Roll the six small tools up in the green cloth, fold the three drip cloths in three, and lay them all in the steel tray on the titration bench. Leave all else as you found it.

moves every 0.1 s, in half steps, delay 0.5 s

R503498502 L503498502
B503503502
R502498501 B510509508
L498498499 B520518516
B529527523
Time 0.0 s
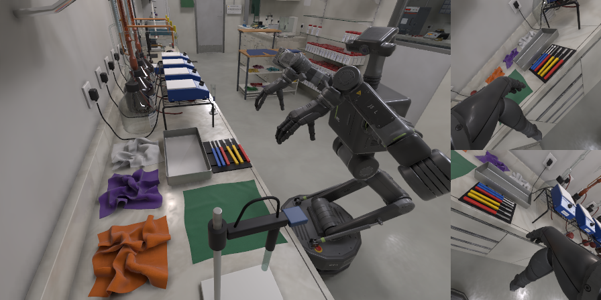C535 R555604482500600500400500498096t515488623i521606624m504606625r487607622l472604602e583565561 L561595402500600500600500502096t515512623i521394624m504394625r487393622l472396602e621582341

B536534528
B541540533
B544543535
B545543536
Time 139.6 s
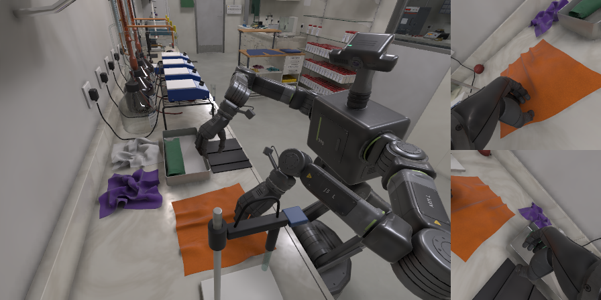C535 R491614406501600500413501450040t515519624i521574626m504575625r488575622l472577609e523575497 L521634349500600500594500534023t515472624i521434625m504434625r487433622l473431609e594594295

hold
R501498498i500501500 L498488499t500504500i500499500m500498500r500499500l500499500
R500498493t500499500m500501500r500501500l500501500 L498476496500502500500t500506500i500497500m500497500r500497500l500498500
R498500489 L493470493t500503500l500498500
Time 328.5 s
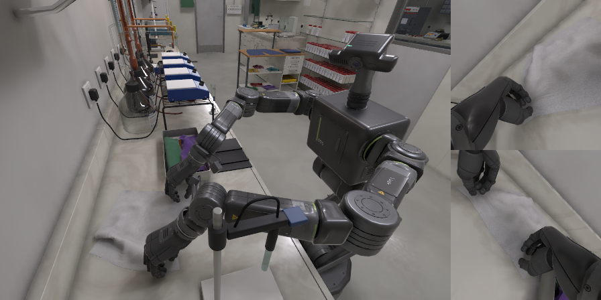C535 R468634370499600500407499464014t515533624i521562625m504562625r487563622l472564609e523585452 L466634319498600500597502522008t515464624i521441625m504440625r487446622l472444609e569588314

R524502507500494500500t500495501 L539502508500498497500
R524502507 L537502507500498497500
R524502507500496500500 L537502507
R525502506501494498500 L537502507500498500500e524496483
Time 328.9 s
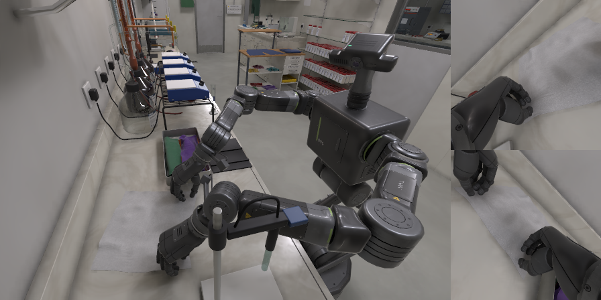C535 R472634371499600500408499461014t515533624i521562625m504562625r487563622l472564609e522584456 L474634320498600500597502524008t515464624i521441625m504440625r487446622l472444609e575588308

R526502509 L539502508e527496483
R526502509500496500500 L539502508501498498500e526496484
R529502508500494500500 L540500509500496497500
R529502508 L540500509
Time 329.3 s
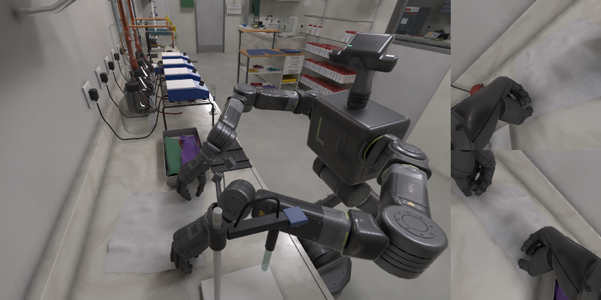C535 R477634372499600499409499458016t515531624i521562625m504562625r487563622l472564609e521583460 L481634321498600500597502526008t516463624i521441625m504440625r487446622l472444609e581588303

R529502508500496500500 L540502509501498498500
R530502507500494500500 L540500509
R529502508 L540500509
R530502509500496500500 L540500509500498500500
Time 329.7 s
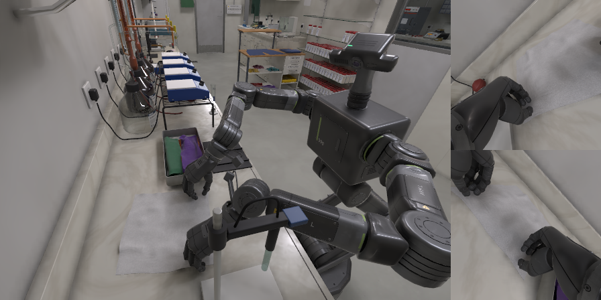C535 R482634373499600500411499455016t515531624i521562625m504562625r487563622l472564609e521582463 L489634323498600500596502528008t516464624i521441625m504440625r487446622l472444609e587587300

R530502509 L539500511
R530502509500498500500 L539500511
R532502511500498500500t500497501 L539500511
R533502512500496500500 L541500512
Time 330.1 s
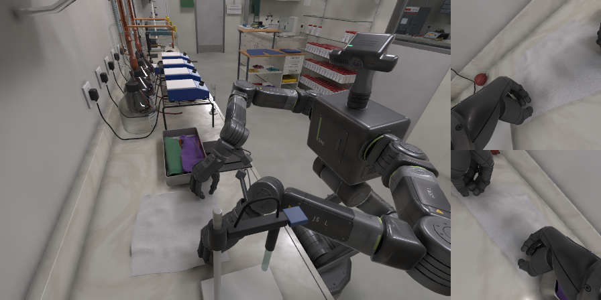C535 R488634375499600500412499452016t515531624i521562625m504562625r487563622l472564609e520581466 L497634324499600500596501529009t516464624i521441625m504440625r487446622l472444609e592586296

R536502511 L542500513
R541502512 L544500514e525494493
R542502513501498498500 L545500513
R541502515 L545500513
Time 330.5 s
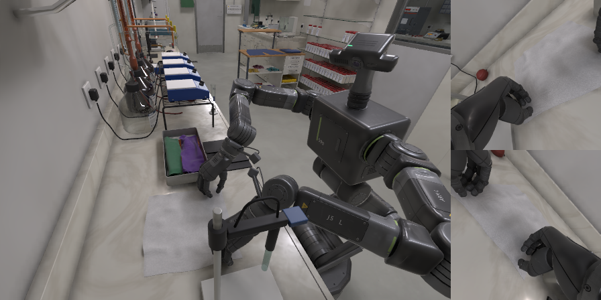C535 R494634376499600500413499450016t515531624i521562625m504562625r487563622l472564609e520580468 L505634326498600500596501530009t516464624i521441625m504440625r487446622l472444609e598587294

R540502514500498500500 L542500513
R536502511 L540500514
R535502510500498500500 L536500511
R532502511 L532500511
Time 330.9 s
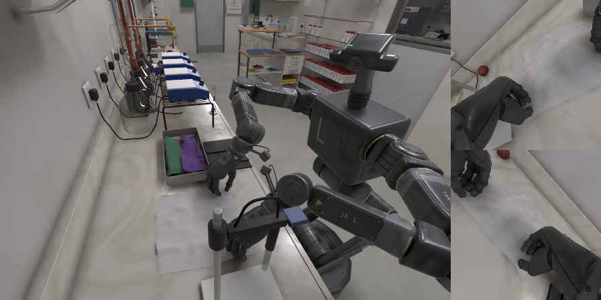C535 R502634378499600500414499449016t515531625i521562625m504562625r487563622l472564609e520579471 L514634329499600500596501530009t516464624i521441625m504440625r487446622l472444609e604587292

R526502509 L526500509
R520502507 L520500507
R514502505500498500500
Rt501497500 L505500503
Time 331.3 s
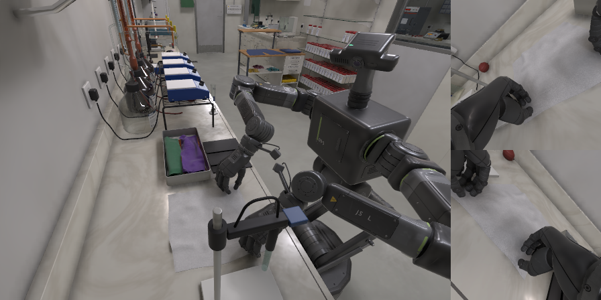C535 R509634380499600500415499448016t515531625i521562625m504562625r487563622l472564609e520578472 L523634331498600500596501530009t516464624i521441625m504440625r487446622l472444609e610587290

hold
hold
R500492503500502500500t501496501i500502500m500502500r500502500l500502500 L500492500
R498486503t501494501i500504500m500504500r500504500l500504500 L498486499t500503501i500499501m500499501r500498500l500498500
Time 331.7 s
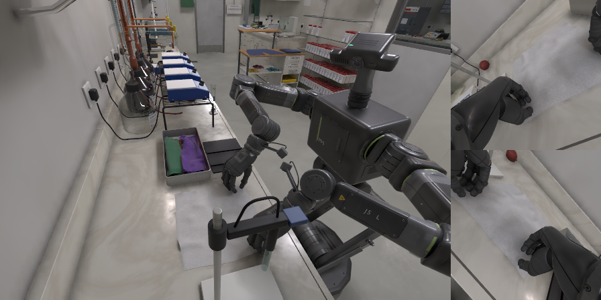C535 R514634381499600500415499447016t515531625i521562625m504562625r487563622l472564609e520578473 L527634332499600500596501529009t516464624i521441625m504440625r487446622l472444609e613588289

R494480501499504502500t500496500m500504500l500504500 L496480499500502500500t499506501i500495501m500496501r500491500l500493500
R492482501499506502500t499499499 L493480500499504502500t500504500i500497500m500497500l501493500
R487488501499508502500t499499499i500503500m500504500r500503500l500504500 L487486498499504502500t500508500i500492500m500493500r500488500l500492500
R483494500500508500500m500503500l500503500 L483494496499506502500t500501500i500499500m500499500r500497500l500496500
R476496500500510500500t500496500i500505500m500504500r500505500l500505500 L479496492499508502500t500505500i500495500m500495500r500494500l500492500
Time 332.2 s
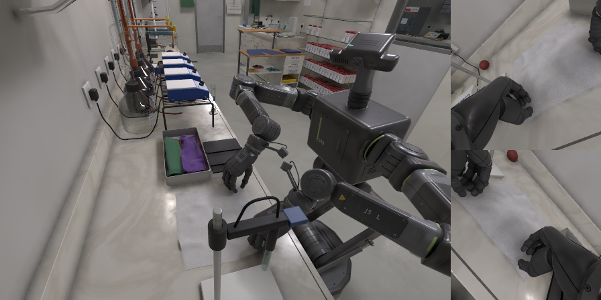C535 R514633382500600500415500447018t515529624i521563625m504562625r487563622l472565609e520577473 L527634332499600500596501529009t516465624i521441625m504440625r487446622l472444609e613588289

R471496499499512502500t500497500i500503500r500503500l500503500 L474496489500508500500t500501500i500499500m500499500r500499500l500496500
R471498499499512502500t500495500i500505500m500505500r500505500l500504500 L473496490500508500500t500507500i500493500m500493500r500493500l500492500
R471498499499510502500t500497500i500502500m500503500r500503500 L474498491499508502500t500502500i500499500m500499500r500499500l500499500
R478496499500508500500t500495500i500505500m500505500r500505500l500505500 L480498493499508502500t500506500i500494500m500494500r500494500l500494500
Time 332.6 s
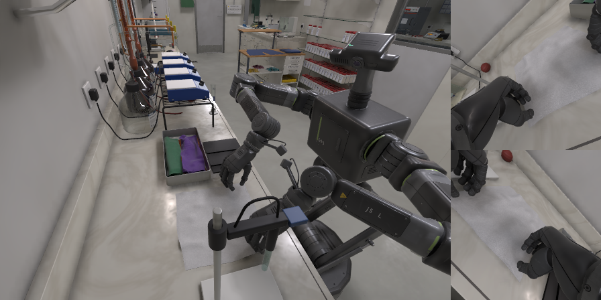C535 R512630381499600499413498451026t515526624i521567625m504567625r487567622l472569609e521576473 L526630331498600500596501528019t515470624i521436625m504436625r487436622l473436609e613587289

R486498500500506500500 L485498497t500506500i500494500m500494500r500494500l500494500
R492502501 L491500499t500506500
R496506502 L497504500
R499510502 L500510503e504498498
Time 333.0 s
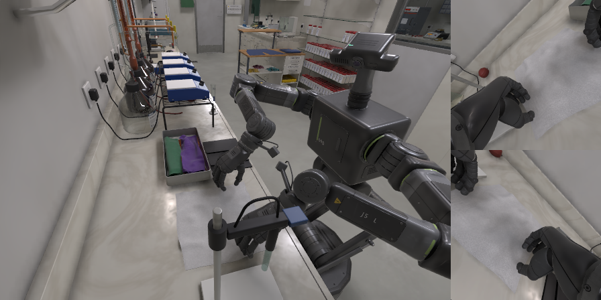C535 R506630381498600499409498458034t515522624i521571625m504571625r487572622l472574609e521576471 L520630329498600500598502522028t515474625i521432625m504432625r487431622l472429610e610587290

R502514501 L500514503
R502514501 L502512501
R500510503 L502510501
R500504503 L502506501
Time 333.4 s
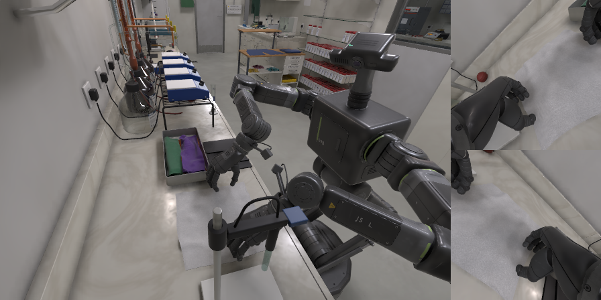C535 R502630380498600499407498463044t515518624i521576625m504576625r487577622l472579609e521577470 L516630327498600500598502518042t515481625i521425626m504425626r487424622l472422610e609587290

hold
hold
R502502501t500503500i500497500m500497500r500497500l500497500 Lt500496500i500503500m500503500r500503500l500501500
R503502502t500505500i500495500m500495500r500495500l500495500 L503504502t500494500i500505500m500505500r500505500l500503500
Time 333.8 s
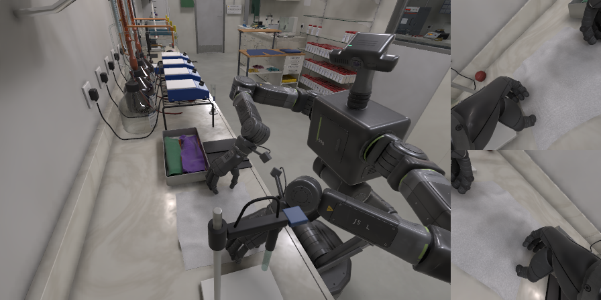C535 R501633380498600499407498463044t515517624i521576625m504576625r487577622l472579609e521578469 L516633327498600500598502518044t515482625i521424626m504424626r487423622l472422610e609588290

Rm500495500r500495500l500495500 Li500505500m500505500r500505500
R502502504i500495500m500495500r500495500l500495500 L503504502t500495500i500505500m500506500r500506500l500503500
R502502504t500504500i500495500m500495500r500495500l500495500 L503504502t501495500i500505500m500506500r500506500l500504500
Rm500495500r500495500l500495500 Li500506500m500506500r500506500
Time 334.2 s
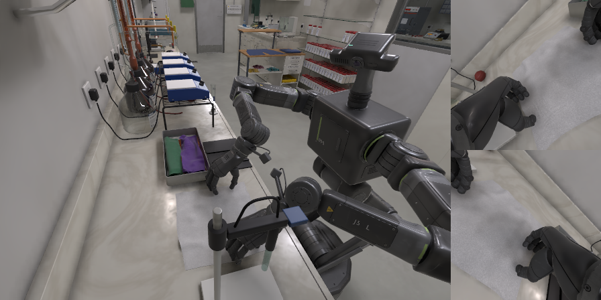C535 R501634380498600499407498463044t515517624i521576625m504576625r487577622l472579609e520579469 L516634327498600500598502518044t515483624i521424626m504424626r487423622l472422610e609588290

R502502504i500495500m500495500r500495500l500495500 L503504502t501495500i500506500m500506500r500506500l501504500
R503502502t500504500i500495500m500495500r500495500l500495500 Lt501495500i500506500m500506500r500506500l501505500
R503502502i500495500m500495500r500495500l500495500 L503504502t501495500i500506500m500506500r500506500l500505500
Rt500504500i500495500m500495500r500495500l501495500 L504504501t501495500i500506500m500506500r500506500l500505500
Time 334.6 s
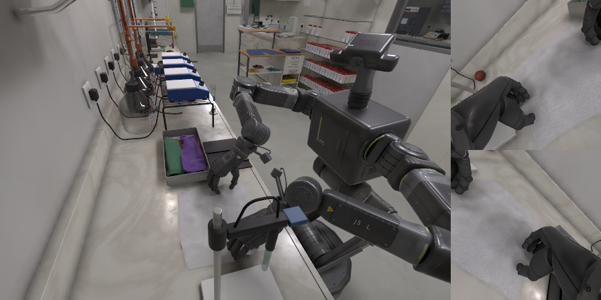C535 R502634380498600499407498463034t515521624i521570625m504570625r487570622l472572609e520579469 L516634327498600500598502518033t514478624i521430626m504431626r487430622l472425610e609588290

R502502504t501504500i500495500m500495500r500495500l501494500 L506504502t500494500i500506500m500506500r500506500l500506500
R502502504t501504500i500495500m500495500r500495500l500495500 Li500506500m500506500r500506500l500506500
R502502504t501504500i500495500m500495500r500495500l500495500 Lt500494500i500507500m500506500r500506500l500506500
Rt500505500i500495500m500495500r500495500l500495500 Lt500494500i500507500m500506500r500506500l500506500
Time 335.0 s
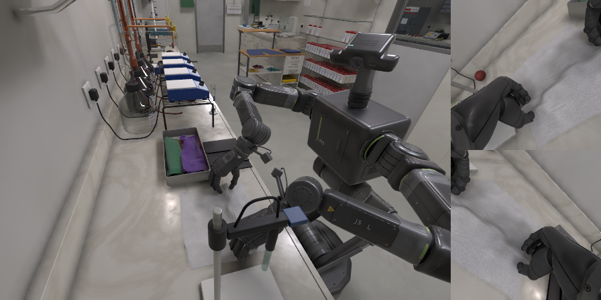C535 R502634380498600499407498463025t514524624i521564625m504564625r487564622l472566609e520579470 L517634327498600500598502518021t515474625i521438626m504438626r487438622l473431610e609588290

Rt500505500i500495500m500495500r500495500l500495500 Lt501494499i500508498m500506499r500506500l500506500
Rt500505500i500495500m500495500r500494500l500495500 Lt501493499m500506499r501505499l500506499
Rt500505501i500494500m500495500r500494500l500495500 Lt501494499m500502499l500509499
Rt500505500i500494499m500495500r500495500l500495500 Lt501489497i499505498m500503498
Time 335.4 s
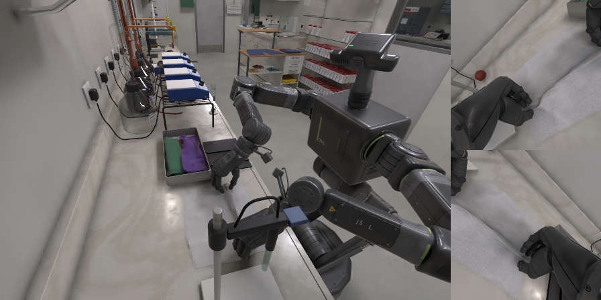C535 R503634380498600499407498463015t515527624i521558625m504558625r487558622l472559609e520578470 L517634328498600500598502518009t514469625i521445626m504446626r487445622l472438610e610588290

Rt500507500m500495500 Lt502484495i499508497m501504497
R500502503i500497499m500496499 L502502501m501505498l501501500
R500494503t500509498i499496499m500497498 L500494503500502500500
R500484503t501514496i499493497m500495497 L499484502
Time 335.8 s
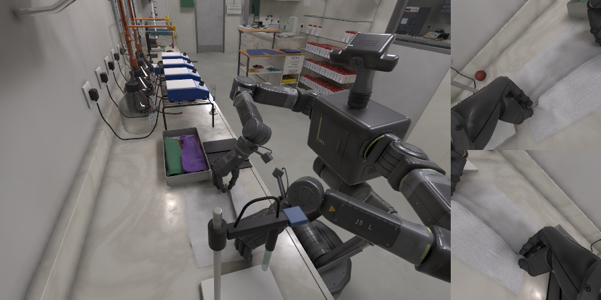C535 R503634380498600499407498463005t515532624i521552626m504552626r487551622l472553609e520578470 L517634328497600500598503518002t514467625i521451625m504450626r487452622l472446609e610588290

R497472500t501516495i499492497 L497472500
R496464502499502502500m501496498 L496464502500502500500
R497460500 L497460505m500503498
R496458502 L496458502499502502500
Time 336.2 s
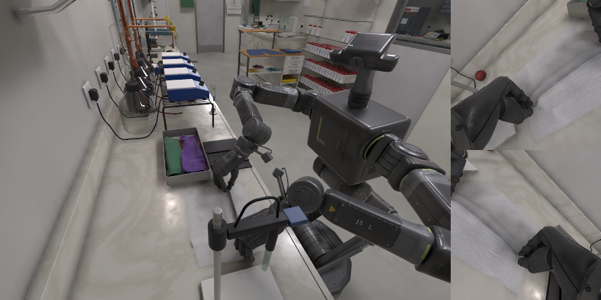C535 R503633380498600499407498463001t515534626i521549625m504550627r487547622l472549609e520578470 L517633327497600500598503518000t514465625i522452625m504450626r488453621l472451609e610588290

R494462501 L496462502499502502500
R496466499i499492497 L496464502
R497472500 L496470502500502500500
R499480502500502500500 L497478500
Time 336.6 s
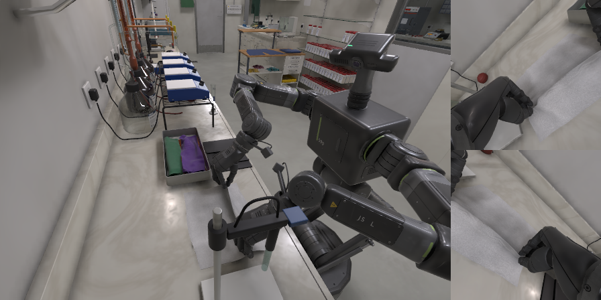C535 R502628380498600499407497463000t516536625i521549625m504547625r487547622l472549609e521576470 L516628327498600500599502516000t514465625i522452625m504452626r488453621l473451609e609587290

R500488503
hold
L502498504
hold
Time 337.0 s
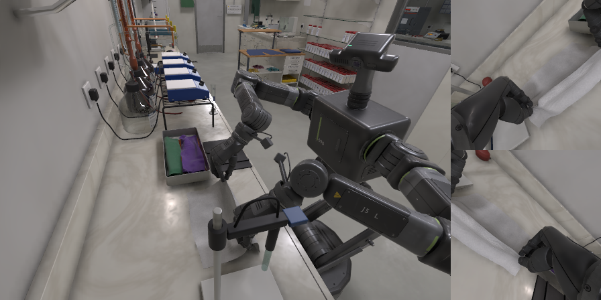C535 R500620380498600499407497463000t516536625i522549625m505547625r487547622l472549609e522572470 L515620327497600500599503515000t514465625i522452625m504452625r488453621l473451609e608584291

hold
hold
hold
hold
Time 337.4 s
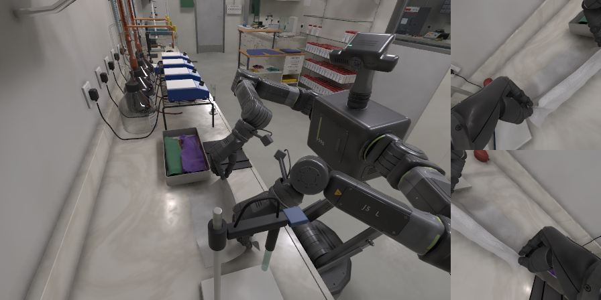C535 R500618380498600499407498464000t516536625i522549625m505547625r487547622l472549609e522571469 L514618327497600500599503515000t514465625i522452625m504452625r488453621l473451609e608584291

hold
hold
hold
hold
